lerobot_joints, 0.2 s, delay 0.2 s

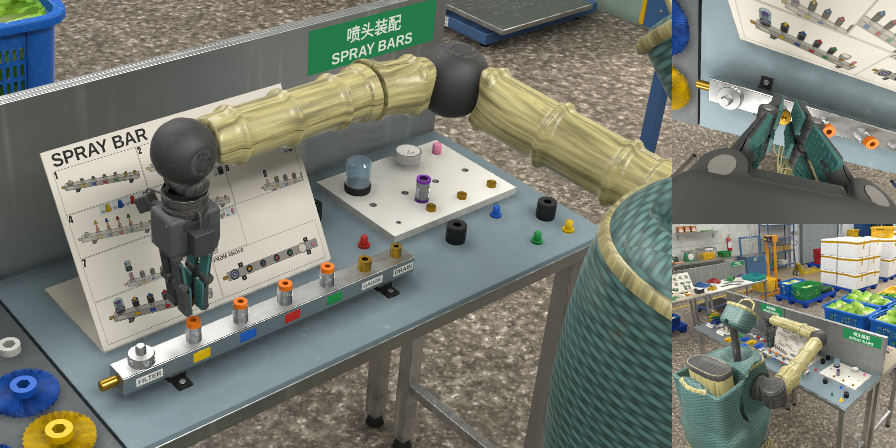R joints 100 1 91 87 -81 -92 94, 656 283 113, 1 0 -100, -14 -99 0, 13. Torso joints 507. Base. Camera -344 1092 1050, 56 -63 -54, -72 -69 4
{"j1.pos": 99.5, "j2.pos": 0.8, "j3.pos": 91.2, "j4.pos": 86.5, "j5.pos": -81.3, "j6.pos": -92.0, "j7.pos": 94.0, "grip.pos": 12, "t1.pos": 507.4, "forward.pos": 0.0, "left.pos": 0.0, "turn_left.pos": 0.0}

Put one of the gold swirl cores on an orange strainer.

{"j1.pos": 99.4, "j2.pos": 0.7, "j3.pos": 91.2, "j4.pos": 88.2, "j5.pos": -81.3, "j6.pos": -91.7, "j7.pos": 95.7, "grip.pos": 8, "t1.pos": 503.7, "forward.pos": 0.0, "left.pos": 0.0, "turn_left.pos": 0.0}
